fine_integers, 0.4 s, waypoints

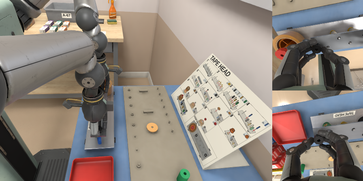R 417 -165 102, 1 0 -100, 7 100 0, 24, tips 0 -18 144, 23 10 143, 0 23 147, -23 10 143. L 417 47 103, -1 -2 -100, -24 -97 2, 25, tips 0 19 144, 23 -10 144, 0 -23 147, -23 -11 144. Base. Camera 476 -539 583, 14 77 -63, 99 -12 7
41687,-16547,10185,1165,31335,50,2373,0,-1823,14354,2303,978,14317,0,2320,14667,-2303,1035,14305,41721,4711,10283,31027,-3752,-135,2451,0,1878,14393,2303,-1036,14359,0,-2343,14711,-2303,-1096,14350,0,0,0

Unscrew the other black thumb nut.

41642,-16267,10252,-13556,28311,-51,882,0,-983,14047,2303,1264,14462,0,1218,14387,-2303,1302,14437,41777,5018,10338,29382,10937,-188,1018,0,1233,14193,2303,-1457,14523,0,-1408,14513,-2303,-1513,14514,-3,2,-1
